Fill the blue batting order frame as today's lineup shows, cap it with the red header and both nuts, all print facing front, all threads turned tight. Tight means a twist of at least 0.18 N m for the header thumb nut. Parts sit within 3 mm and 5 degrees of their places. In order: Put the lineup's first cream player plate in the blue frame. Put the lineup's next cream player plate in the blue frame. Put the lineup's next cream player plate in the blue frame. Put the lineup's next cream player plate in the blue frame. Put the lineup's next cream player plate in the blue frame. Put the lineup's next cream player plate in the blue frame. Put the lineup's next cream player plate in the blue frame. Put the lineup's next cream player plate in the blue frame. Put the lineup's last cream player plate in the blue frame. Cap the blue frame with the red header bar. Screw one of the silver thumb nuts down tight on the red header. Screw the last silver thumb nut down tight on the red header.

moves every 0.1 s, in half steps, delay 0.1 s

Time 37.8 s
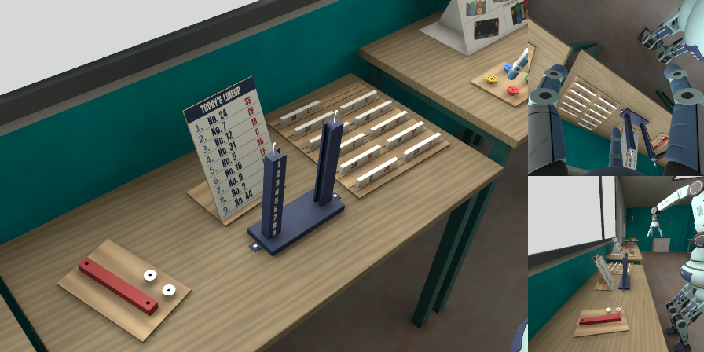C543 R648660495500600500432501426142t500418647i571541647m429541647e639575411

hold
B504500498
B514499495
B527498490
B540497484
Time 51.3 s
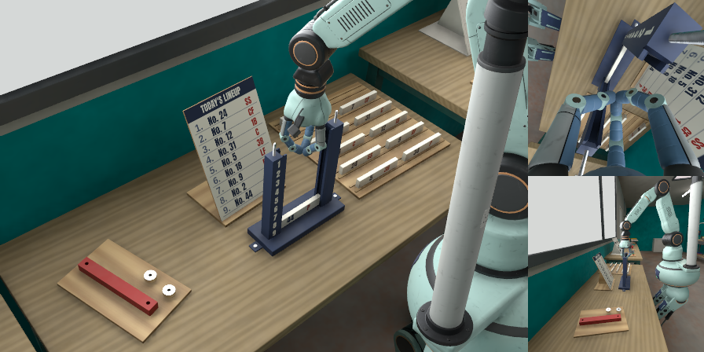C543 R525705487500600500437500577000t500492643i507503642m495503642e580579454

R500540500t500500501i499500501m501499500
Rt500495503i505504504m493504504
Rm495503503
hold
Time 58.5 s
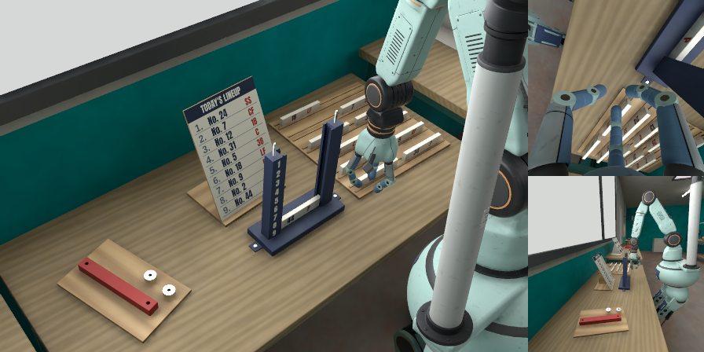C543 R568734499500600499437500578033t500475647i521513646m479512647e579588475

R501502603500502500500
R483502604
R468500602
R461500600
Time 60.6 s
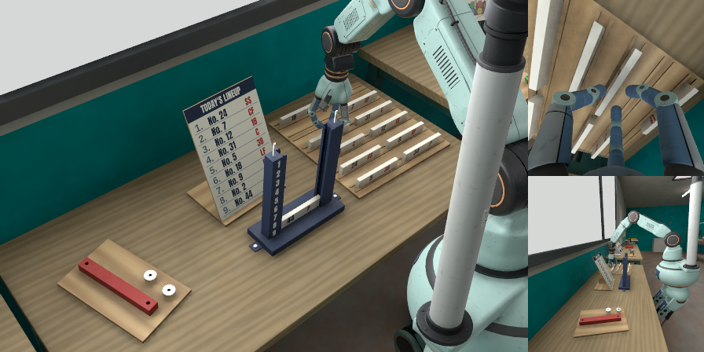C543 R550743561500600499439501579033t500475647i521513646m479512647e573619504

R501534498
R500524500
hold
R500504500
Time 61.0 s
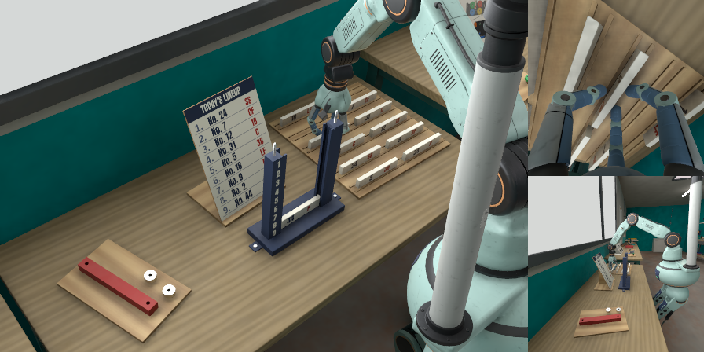C543 R550750561500600500439500579033t500475647i521513646m479512647e572623507

Rt500506500i496497501m504497500
Rt500511500i491494501
Rt500505500m505497500
Rt500506500i495497500m505497500
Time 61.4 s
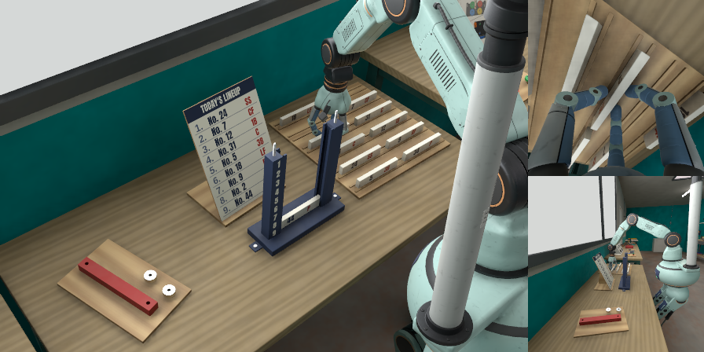C543 R550751561499600500439500579026t500480647i518511647m481511647e572623507

Rt500501500i499499499m505497500
Rt500504498i495497497m503498498
Rt500508496i489493494m508495495
Rt500513494i484490491m512492492
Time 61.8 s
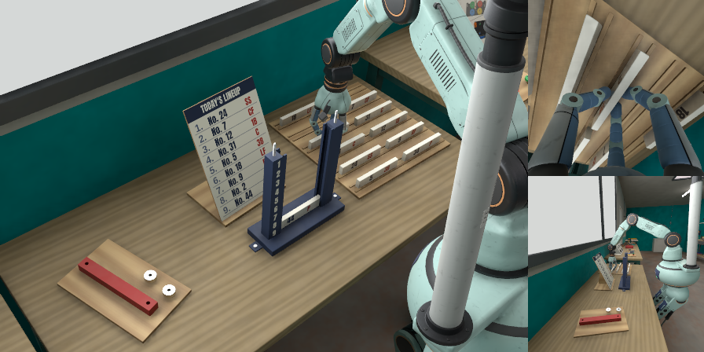C543 R551750561499600500439500579017t500483647i514508647m486509647e572623507

Rt500513493i486490491m512492492
Rt500514493i490490493m509492494
Rt500515493i494490495m506492496
Rt500513493i494489495m505492496
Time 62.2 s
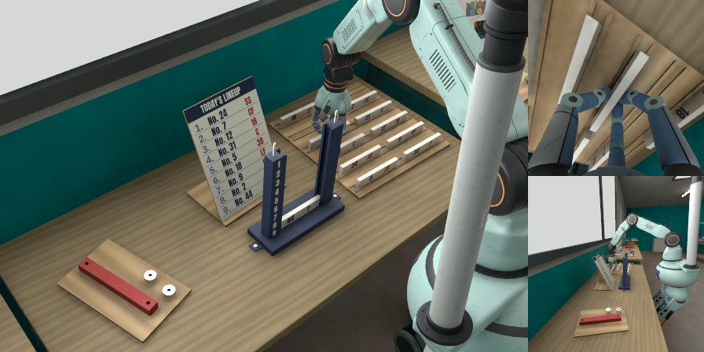C543 R550751561499600500439500579008t500484646i506507644m492507643e572623507

hold
R500496500i495488495m504491496
R500486500t500513494i490491493m509493495
R499470498
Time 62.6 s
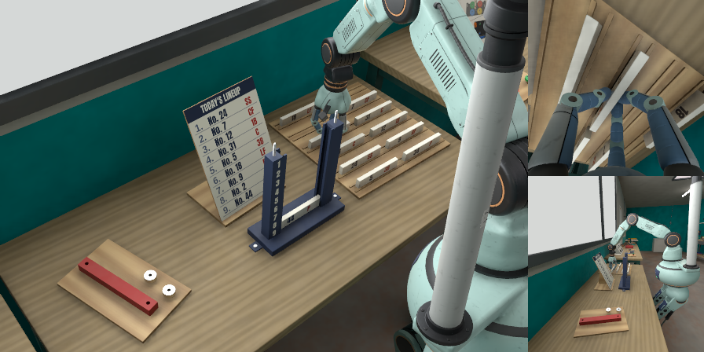C543 R550750561499600500439500579008t500484646i506507644m492507643e572623507

R497444490
R494422479
R488412458
R486412440i491490493m506493495
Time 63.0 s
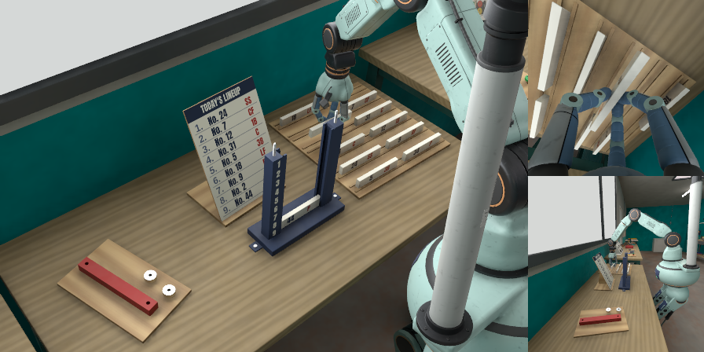C543 R550737557499600500439499579007t500484646i506507644m493507644e574614502

R483414430
R482416426499498498500t500512494i492491494
R480416427
R480416427
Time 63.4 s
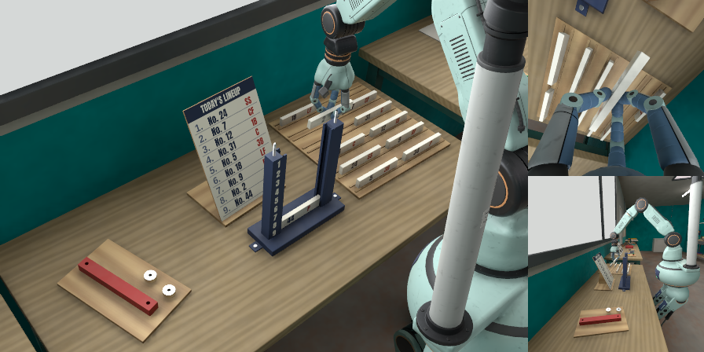C543 R546718542500600501438499578007t500484646i506507644m493507643e576598487

R481416429
R481416429
R480416427498498499500
R479420425
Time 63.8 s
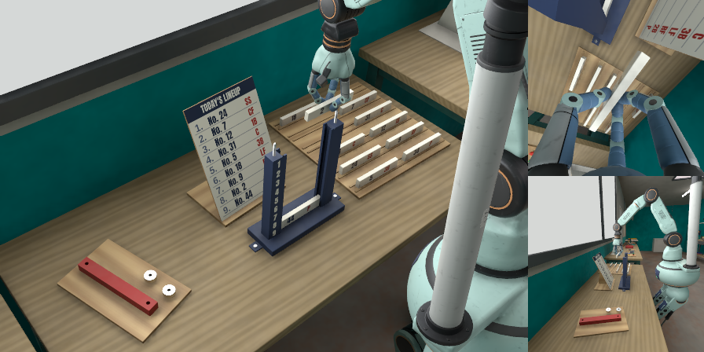C543 R542699526500600501438499578007t500484646i506507644m493507643e580585471

R475424422
R472426419498498501500
R466436414
R459448412
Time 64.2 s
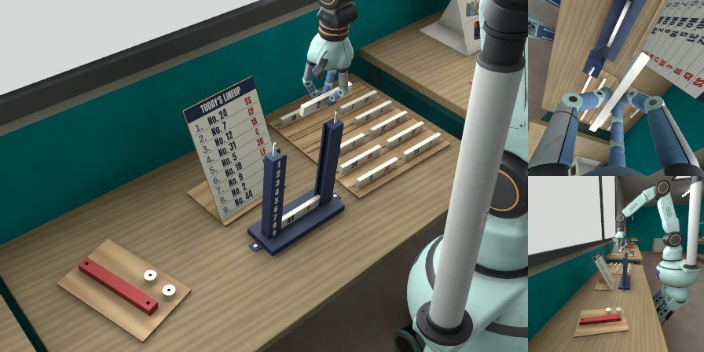C543 R536683509500600501437499577007t500484646i506507644m493507643e587577456

R456468415
R455486419
R462514438i492490494m506492495
R475534461
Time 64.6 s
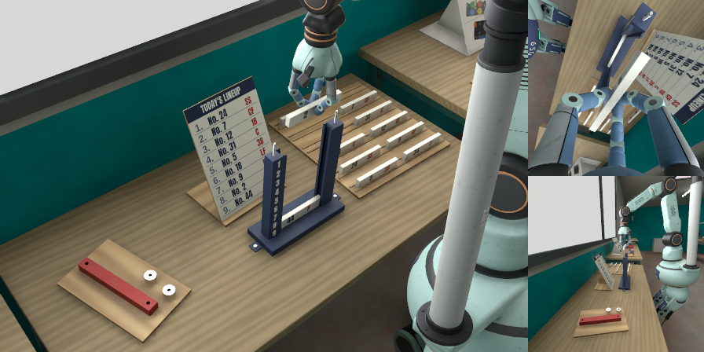C543 R528677491500600501437499577007t500484646i506507644m493507643e592575447

R486542479
R495534491
R499520496
hold
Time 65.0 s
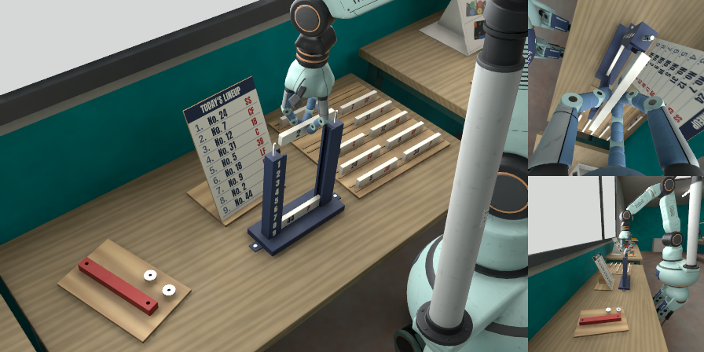C543 R525685487500600500437500577007t500484646i505507644m492507643e588576449

hold
Ri493490494m505493495
hold
hold
R500508500500494500500
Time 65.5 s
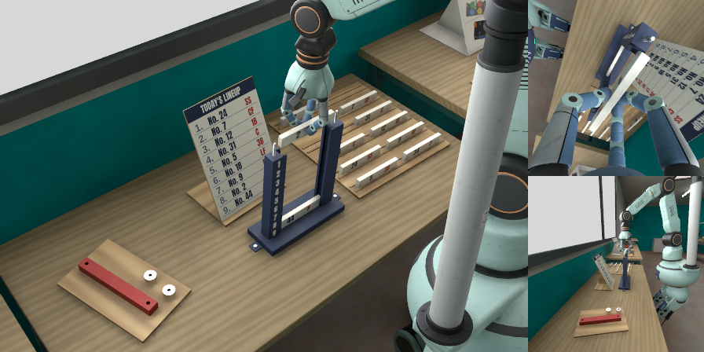C543 R525686487500600500437500577007t500484646i505507644m492507643e588576449

R499518498500492500500t500514493i492489493m507492495
R499526498500494500500
R501532498i492488493
R502546499
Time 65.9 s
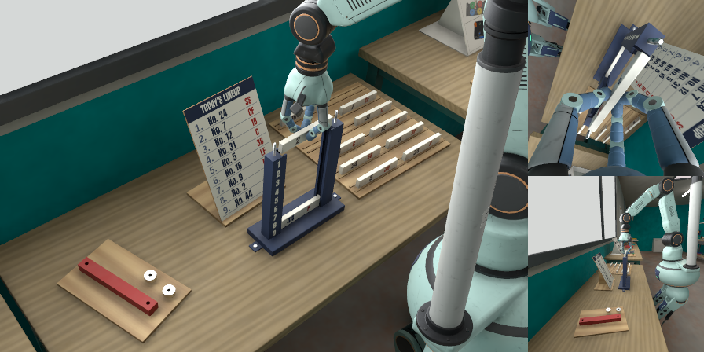C543 R525690486500600500433500575007t500484646i505507644m492507643e586576450

R500564500
R500586500
R500602500
R502612499
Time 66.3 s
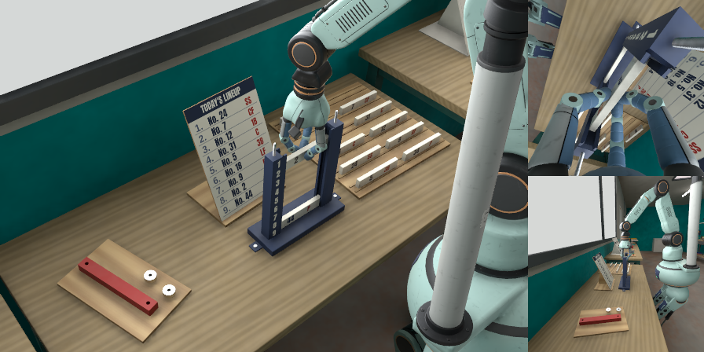C543 R525706487500600500433500575007t500484646i505507644m492507643e579580455

R501610498
R501608498502500499500
R502604499
R502580499
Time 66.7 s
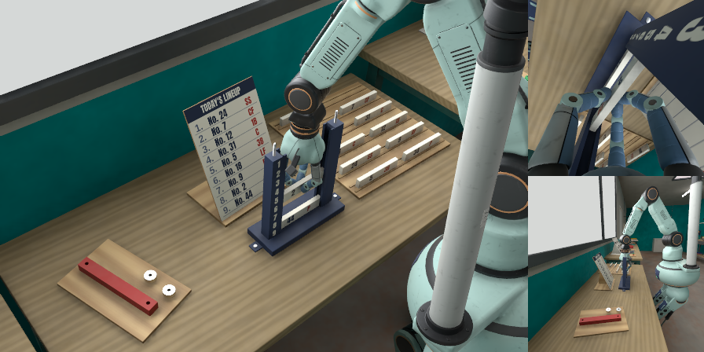C543 R525730486501600500433500574007t500484646i505507644m492507643e564590464

R502560499
R501538498
R501524498t500510495i493492495m505493496
Rt500503499i498497499m502498499
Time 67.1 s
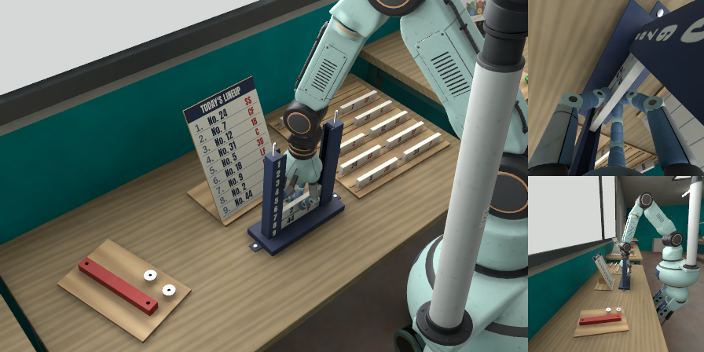C543 R525741486500600500433500574007t500484646i505507644m492507643e555598469

R502502499t500499500i501500500m499500500
Rt500497500i503501500m497501500
R500500500t500495500i505502500m496502500
Rt500491500i514505501m489504502
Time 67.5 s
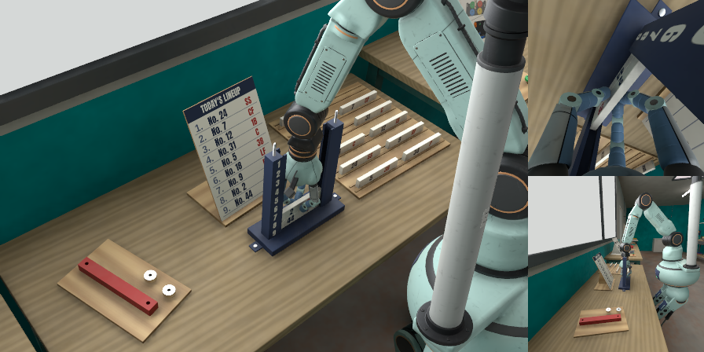C543 R525742486500600500433500574012t500482646i507509645m491509644e555599470

R500500500t500494500i517505501m486505502
Ri512503501m491503502
Ri505501501m496501501
hold
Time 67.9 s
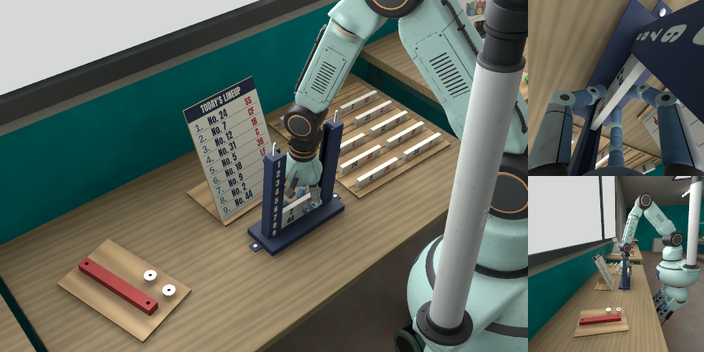C543 R525742486500600501433500574034t500475646i522513646m479513646e555599470

Ri499499501
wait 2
R500486500
R501472498
R509460489
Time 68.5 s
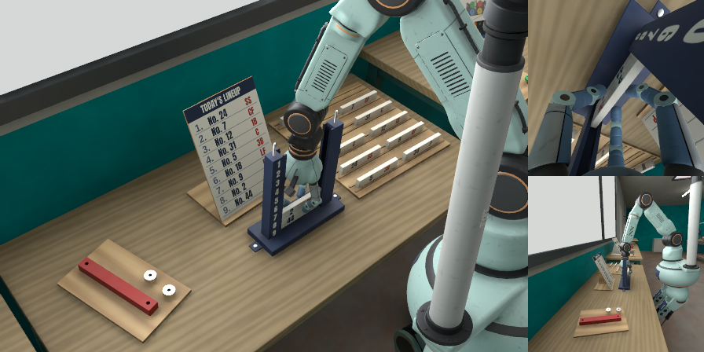C543 R525740486500600501433500575033t500475646i521512647m479512646e555598469

R520458476
R541472454
R560490440
R574498459
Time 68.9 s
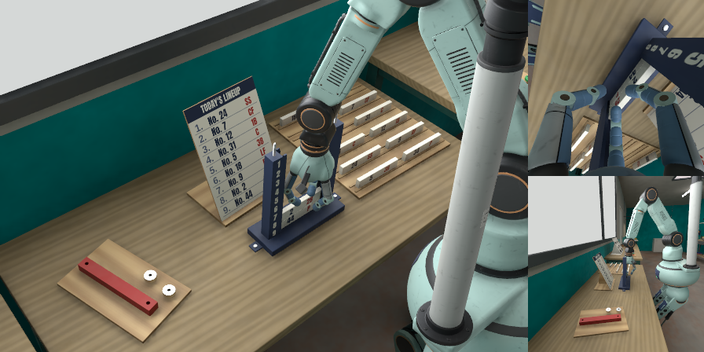C543 R532733479500600501433499574033t500475646i521512647m479512646e562591464

R580500491
R586500528498502499500
R584500556
R580500572500502500500
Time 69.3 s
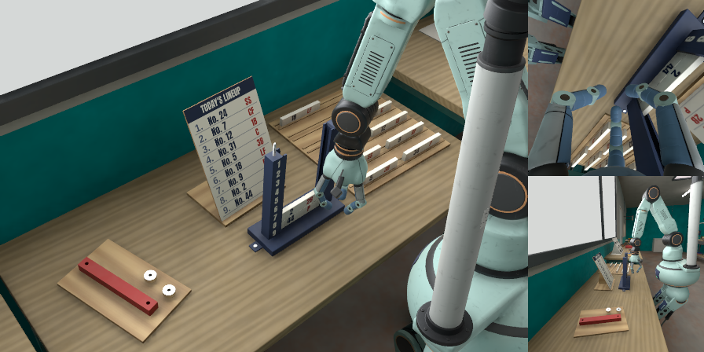C543 R550733480500600500434500575033t500475646i521512647m479512646e569587464

R575500579500502500500
R571500584500504500500
R568500589
R563500593501502498500
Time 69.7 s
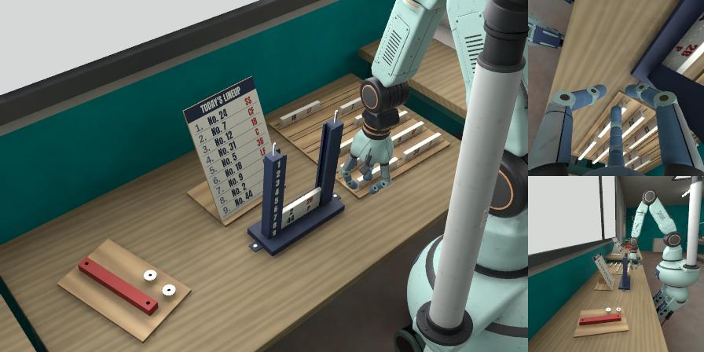C543 R565733497499600499435500576033t500475646i521512647m479512646e578587473

R559502596501502498500
R556502599
R554502599502502499500
R552500598
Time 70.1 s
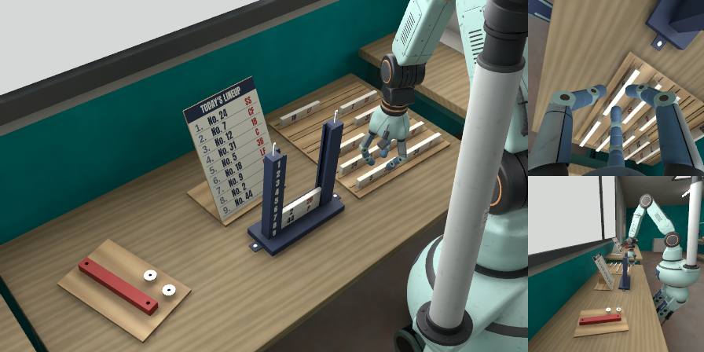C543 R578733518500600500436500577033t500475646i521512647m479512646e586590482

R552500598500502500500
R552502598500502500500
R551502596501504498500
R551502596
